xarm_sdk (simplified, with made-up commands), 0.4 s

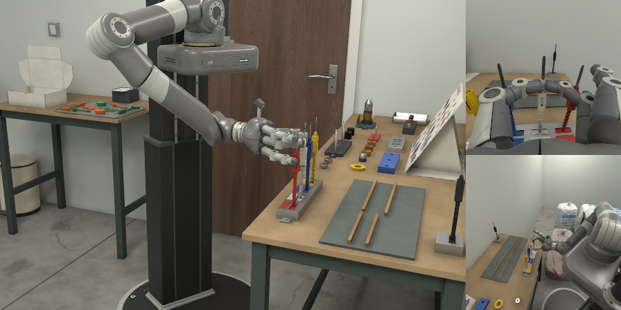R 514 48 184, 88 47 0, 47 -88 0, 4, tips 0 -16 158, 30 96 175, 0 12 161, -30 96 176. Base. Camera 1550 -913 556, -79 55 -28, 57 82 2
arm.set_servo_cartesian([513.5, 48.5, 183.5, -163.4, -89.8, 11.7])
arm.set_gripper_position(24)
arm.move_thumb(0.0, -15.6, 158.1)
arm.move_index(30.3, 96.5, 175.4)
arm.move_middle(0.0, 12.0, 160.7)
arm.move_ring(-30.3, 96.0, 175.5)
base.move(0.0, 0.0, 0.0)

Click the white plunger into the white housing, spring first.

arm.set_servo_cartesian([513.5, 48.4, 177.0, -175.5, -89.6, 23.8])
arm.set_gripper_position(99)
arm.move_thumb(0.0, -23.2, 158.1)
arm.move_index(30.3, 109.9, 168.2)
arm.move_middle(0.0, 19.7, 160.7)
arm.move_ring(-30.3, 110.2, 168.1)
